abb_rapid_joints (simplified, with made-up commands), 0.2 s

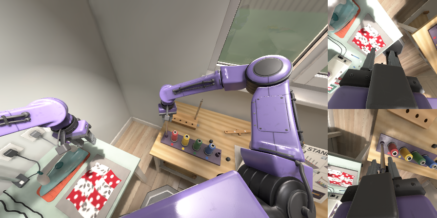R joints 123 33 43 105 -48 -70 84, 488 -164 236, 0 0 -100, -19 -98 0, 32. L joints 155 42 26 123 -35 -74 62, 420 228 330, 0 0 -100, -9 -100 0, 40. Torso joints 829. Base. Camera 124 -24 782, 62 -21 -76, -31 -95 0
T_ROB_R: MoveAbsJ [123.2,32.9,43.2,105.1,-47.5,-69.7,84.4], v10, fine, tool0;
T_ROB_R: g_MoveTo 32.0;
T_ROB_L: MoveAbsJ [154.8,42.0,26.4,122.7,-34.9,-73.9,61.6], v10, fine, tool0;
T_ROB_L: g_MoveTo 39.9;
Set_torso [829.4];
Set_base [0.0,0.0,0.0];

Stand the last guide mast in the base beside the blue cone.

T_ROB_R: MoveAbsJ [127.8,33.8,44.4,105.5,-42.2,-74.6,84.4], v150, fine, tool0;
T_ROB_L: MoveAbsJ [154.9,42.0,26.4,122.7,-34.9,-73.9,61.6], v10, fine, tool0;
